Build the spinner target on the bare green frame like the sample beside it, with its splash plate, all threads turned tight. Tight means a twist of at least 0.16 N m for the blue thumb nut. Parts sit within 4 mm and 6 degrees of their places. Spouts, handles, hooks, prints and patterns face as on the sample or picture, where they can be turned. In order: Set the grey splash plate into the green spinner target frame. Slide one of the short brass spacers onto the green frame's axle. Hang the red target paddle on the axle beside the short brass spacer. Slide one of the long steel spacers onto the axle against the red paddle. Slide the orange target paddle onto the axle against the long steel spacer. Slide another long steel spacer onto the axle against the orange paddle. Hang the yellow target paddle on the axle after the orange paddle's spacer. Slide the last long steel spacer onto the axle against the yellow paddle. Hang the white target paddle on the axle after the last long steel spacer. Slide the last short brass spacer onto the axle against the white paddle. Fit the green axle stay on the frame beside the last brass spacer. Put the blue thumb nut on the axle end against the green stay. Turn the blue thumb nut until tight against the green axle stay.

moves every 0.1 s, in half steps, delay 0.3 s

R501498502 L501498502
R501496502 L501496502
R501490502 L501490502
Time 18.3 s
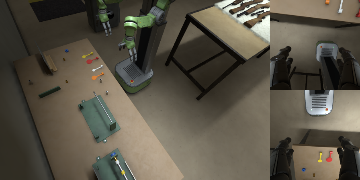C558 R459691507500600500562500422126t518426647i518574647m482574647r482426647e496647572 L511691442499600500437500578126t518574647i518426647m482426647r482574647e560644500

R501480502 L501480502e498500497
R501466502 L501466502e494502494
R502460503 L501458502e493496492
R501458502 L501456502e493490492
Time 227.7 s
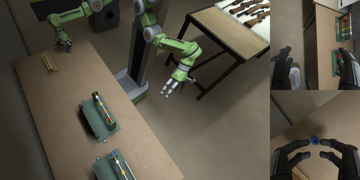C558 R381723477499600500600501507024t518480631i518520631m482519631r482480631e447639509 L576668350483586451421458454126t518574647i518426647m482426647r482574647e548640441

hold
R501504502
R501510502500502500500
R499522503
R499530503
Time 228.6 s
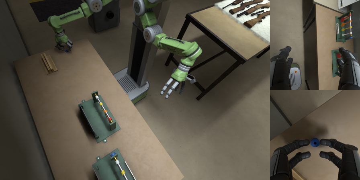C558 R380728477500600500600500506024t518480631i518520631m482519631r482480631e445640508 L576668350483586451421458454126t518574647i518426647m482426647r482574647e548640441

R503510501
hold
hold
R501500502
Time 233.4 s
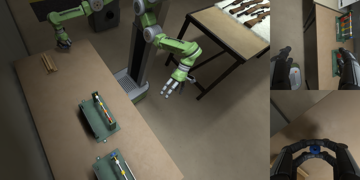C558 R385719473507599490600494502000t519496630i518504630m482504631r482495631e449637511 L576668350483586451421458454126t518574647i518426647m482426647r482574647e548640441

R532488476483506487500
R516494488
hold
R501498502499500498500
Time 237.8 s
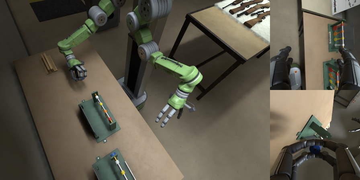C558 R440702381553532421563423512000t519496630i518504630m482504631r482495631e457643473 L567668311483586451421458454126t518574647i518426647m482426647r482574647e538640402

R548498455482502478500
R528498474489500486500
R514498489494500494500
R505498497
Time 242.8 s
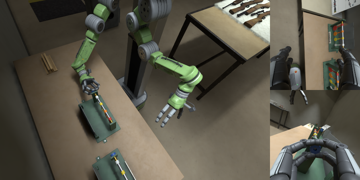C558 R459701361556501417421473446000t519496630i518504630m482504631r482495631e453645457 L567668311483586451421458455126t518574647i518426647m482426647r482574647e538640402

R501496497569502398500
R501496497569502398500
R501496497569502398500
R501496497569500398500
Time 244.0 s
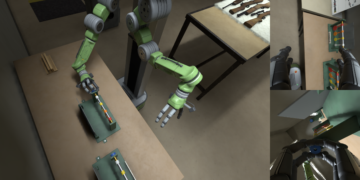C558 R459701361555499417549581532000t519496630i518504630m482504631r482496631e453644456 L567668311483586451421458455126t518574647i518426647m482426647r482574647e538640402

R501496497543500439500
R501496497524500467500
hold
R501496497501500497500
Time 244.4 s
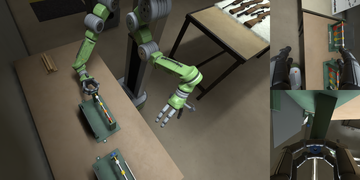C558 R459701361555500416583513554000t519496630i518504630m482504631r482496631e453644457 L567668311483586451421458455126t518574647i518426647m482426647r482574647e538640402

hold
hold
R501500497t500510492
Rt500505495i500490492m500489491r500510491
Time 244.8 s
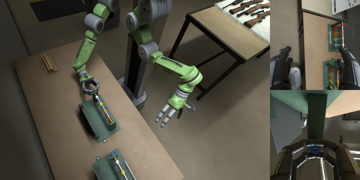C558 R459701361554500416584507554000t519496630i518504630m482504631r482496631e453644457 L567668311483586451421458455126t518574647i518426647m482426647r482574647e538640402

Rt500495499i500503498m500502497r500498497
Rt500488502i500512501m500511500r500488500
Rt500487503i500514502m500512501r500488501
Rt500491501i500515503m500513502r500488503
Ri500514504m500512503
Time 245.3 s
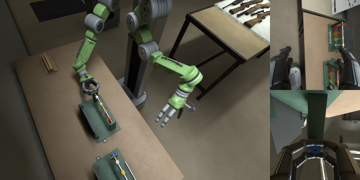C558 R459701360554500416584507554000t519494629i518505628m482505629r482495629e453644456 L567668311483586451421458455126t518574647i518426647m482426647r482574647e538640402

Rt500500499i500513504m500511503r500498500
R511502510i500512504m500510503
Ri500512504m500510503
R512502512499498503500i500513505m500510504e504506507
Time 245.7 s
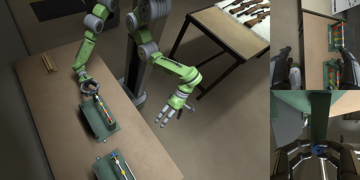C558 R458701359554500416584507554015t519482631i518513628m482514629r482483631e453644456 L566668310483586452421459454126t518574647i518426647m482426647r482574647e538640402

R512502512488496519500m500510504
R512502512472496543500i500513505m500510504
R514502512454498570500i500513506m500511505
R514506512443500591500i500513506
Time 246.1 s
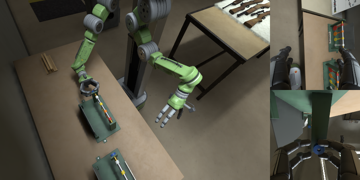C558 R457701359554500416584509554016t519483630i518515628m482515629r482483630e453645457 L566668310483586452421459454126t518574647i518426647m482426647r482574647e538640402

R514508512434500600500i500513506
R513512511434498603500i500513507m500511505
R511516510434498603500m500512505
R507518508433500601500
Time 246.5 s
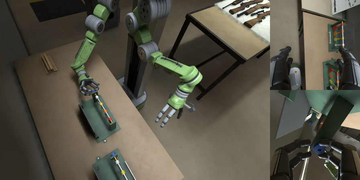C558 R458699359555500416564565541017t519483630i518517629m482516629r482483630e455649460 L567668311483586451421458455126t518574647i518426647m482426647r482574647e538640402

R499500498430500601500i500495498m500498499
R499500503431500602500i500491497m500492497
R501500506431500602500i500490496m500491497
R501498506431500602500m500495498
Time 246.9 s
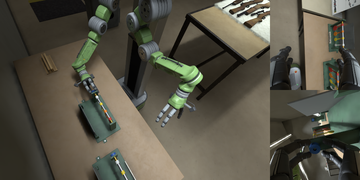C558 R459701361555500417509599506029t519483630i518528635m482526634r482483630e457653463 L567668311483586451421458454126t518574647i518426647m482426647r482574647e538640402

R500498504431500602500
R499498503431500602500
R499500503432500600500
R501500502432500600500
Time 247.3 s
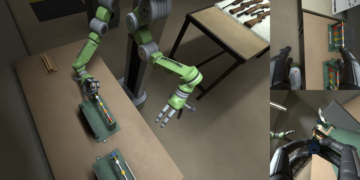C558 R459701361555500417436565458019t519483630i518518631m482517631r482483630e459657466 L567668311483586451421458454126t518574647i518426647m482426647r482574647e538640402

R499500503433500601500
R499498503431500602500
R500498504431500602500
R500498504431500602500
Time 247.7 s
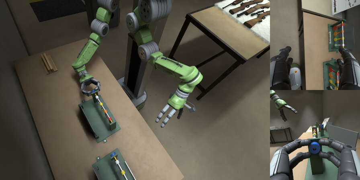C558 R459701361555500417418485446018t519483630i518517631m482517631r482483630e460659467 L567668310483586452421458454126t518574647i518426647m482426647r482574647e538640402

R499498503431500602500
R499500503431500602500
R499500503433500601500
R499498503435500598500
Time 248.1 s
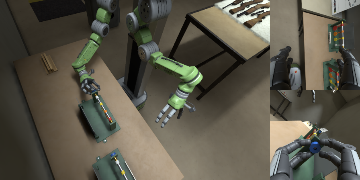C558 R459701361555500417457415471018t519483630i518517631m482517631r482483630e460661468 L567668310483586451421458454126t518574647i518426647m482426647r482574647e538640402

R499498503445500582500
R499498503460500562500t500501500i500497500m500497500r500503500
R502500503478500534500t500503500i500495500m500495500r500505500
R501498502491500512500i500495500m500495500
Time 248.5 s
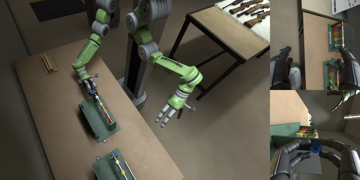C558 R459701361555500417524404516018t519483630i518517631m482517631r482483630e460661468 L567668310483586452421458454126t518574647i518426647m482426647r482574647e538640402

Rt500504500i500495500m500495500r500505500
Rt500504500i500497500m500495500r500505500
Ri500500499m500495500r500505500
Rt500504500m500494499r500505500
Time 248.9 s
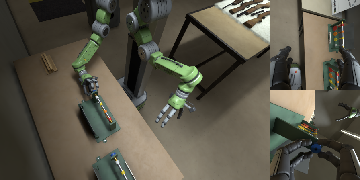C558 R459701361555500417543415529011t519486631i518513631m482513631r482487630e460662468 L567668310483586451421458454126t518574647i518426647m482426647r482574647e538640402

Rt499504500m500494499r500505500
Rt499504500
Rt500502498i500494498m500495497r500504497
Rt500507494i500485492m500486490r500513491
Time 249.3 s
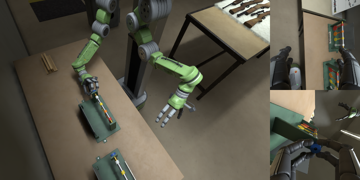C558 R459701361555500417543414529006t519491631i518513631m482508631r482493631e460662468 L567668311483586451421458454126t518574647i518426647m482426647r482574647e538640402

Rt500510492i500482489m500482487r500516488
R499500503502500496500t500511493i500482489m500481487r500518488
R498500504512500481500t500511493i500482488m500480486r500519486
R498500504526500461500t500509494i500484490m500481488r500517488
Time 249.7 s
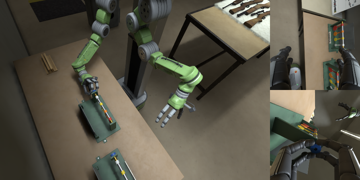C558 R459701361555500417543414529000t518494629i518508629m482506630r482496629e460662468 L567668310483586451421458454126t518574647i518426647m482426647r482574647e538640402

R498500504542500435500t500511493i500482488m500479485r500520486
R498500504556500415500t500512491i500480485m500477482r500522483
R498500504564500405500t500513491i500479485m500476482r500523482
R498500504565500402500i500478484m500475481
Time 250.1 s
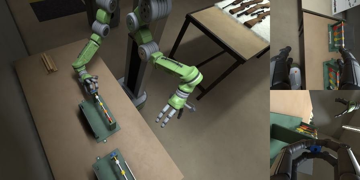C558 R459701361555500417520403513000t519496629i518507629m482505630r482496630e460661468 L567668310483586451421458454126t518574647i518426647m482426647r482574647e538640402

R497500502565500402500
R497500502565500402500t500513490r500523481
R497500502565500402500
R498500501565500402500
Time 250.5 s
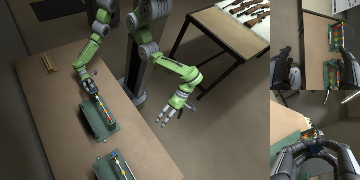C558 R459701361555500417456415471000t519496629i518507630m482505631r482496630e460661468 L567668311483586451421458455126t518574647i518426647m482426647r482574647e538640402

R498500501565500402500t499514490
R498500501565500402500e496490493
R498500501565500402500
R498500501565500402500
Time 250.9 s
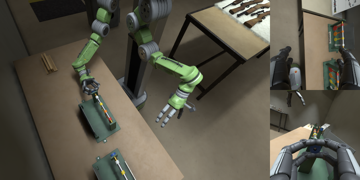C558 R459701361555500417418480446000t519496629i518507630m482504631r482496631e460660468 L567668311483586451421458455126t518574647i518426647m482426647r482574647e538640402

R498500501565500402500
R498500501565500402500e495486491
R498500501565502402500
R498500501565502402500t500514489i500478483
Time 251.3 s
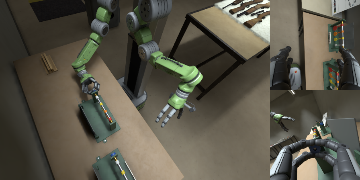C558 R459701361556500417432558455000t518496629i518507630m482504631r482496631e459658466 L567668311483586451421458455126t518574647i518426647m482426647r482574647e538640402

R498500501565500402500
R498500501565500402500
R498500501566500404500e493482488
R498500501566500404500
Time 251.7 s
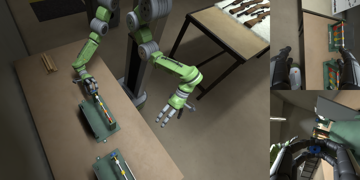C558 R459701361555500417480597487000t519496629i518507630m482504631r482496631e459656466 L567668311483586451421458454126t518574647i518426647m482426647r482574647e538640402

R498500501565502402500
R498500501563502403500
R498502501564500405500
R498502501564500408500
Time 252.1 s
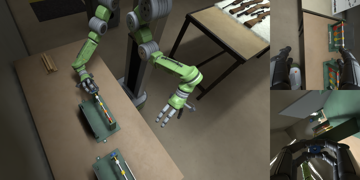C558 R459701361556500417552578535000t519496629i518507630m482504631r482496631e457652463 L567668311483586451421458455126t518574647i518426647m482426647r482574647e538640402

R498502501553500421500
R498502501538500442500e499500498
R498502501521500469500
R498502501509500488500
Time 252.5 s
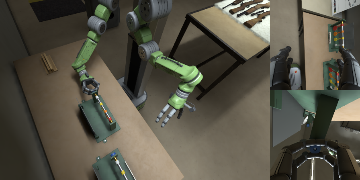C558 R459701361555500417583513555000t519496629i518507630m482505631r482496631e456650461 L567668311483586451421458455126t518574647i518426647m482426647r482574647e538640402

hold
hold
Rm500476481r500523481
Rt500508493i500485489m500484487r500516487
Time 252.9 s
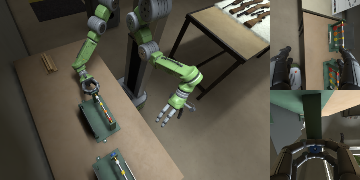C558 R459701361555500417583496555000t519496629i518507630m482505631r482496631e456650461 L567668311483586451421458455126t518574647i518426647m482426647r482574647e538640402

Rt500497499i500499497m500499496r500500496
Rt500488502i500509500m500511499r500489499
Rt500487502i500511501m500512500r500487500
Rt500488502i500511502m500512501r500488502
Rt500496500m500509501
Rt499500500i500501501m500505501r500498501
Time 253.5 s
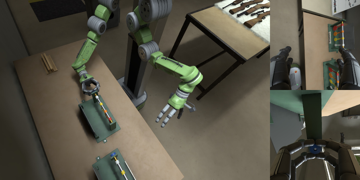C558 R459701360555500417583496555011t519486631i518513629m482511629r482488629e456650461 L567668310483586452421458454126t518574647i518426647m482426647r482574647e538640402

R499496503498500504500i500499500m500500501
R499496503486500520500t500501500m500498500
R501498502473500540500i500499500
R501498502456500566500
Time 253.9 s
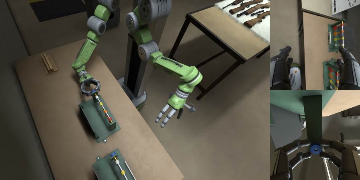C558 R459702361555500417583497555020t518482631i518518631m482519631r482482631e456650461 L567668310483586452421458454126t518574647i518426647m482426647r482574647e538640402

R502498503442500586500
R500498504436500595500
R500500504434500596500
R499498503433500599500
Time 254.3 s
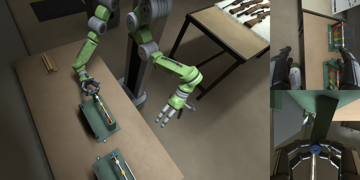C558 R459701360555500417577537552019t518483631i518517631m482517631r482483631e456652462 L567668310483586452421458454126t518574647i518426647m482426647r482574647e538640402

R501498502433500599500
R502498503435500598500
R502500503434500596500
R502500503432500597500
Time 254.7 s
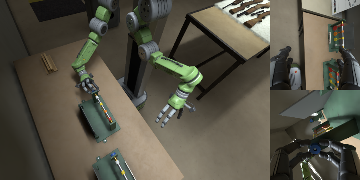C558 R459701361555500417521597515019t519483631i518517631m482517630r482483631e458656465 L567668310483586452421458454126t518574647i518426647m482426647r482574647e538640402

R501500502433500599500
R499498503435500598500
R500500504435500598500
R500498504432500597500
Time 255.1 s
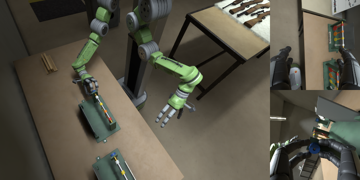C558 R459701361555500417455584470019t519483631i518517631m482517630r482483631e459658466 L567668310483586452421458454126t518574647i518426647m482426647r482574647e538640402

R501498502433500599500
R501498502435500598500
R501500502435500598500
R499500503435500598500
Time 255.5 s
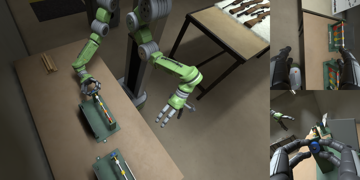C558 R459701361555500417418517446019t519483631i518517631m482517630r482483631e460660467 L567668310483586452421458454126t518574647i518426647m482426647r482574647e538640402

R499498503433500599500
R499498503433500599500
R499500503435498598500
R499500503435498598500
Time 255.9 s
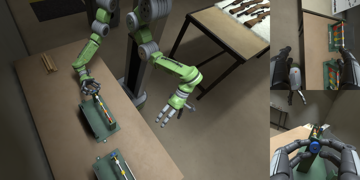C558 R459701361555500416434439456019t519483631i518517631m482517630r482483631e460661468 L567668310483586452421458454126t518574647i518426647m482426647r482574647e538640402

R501498502433500599500
R501500502432500597500
R501498502436500595500
R499498503447500579500
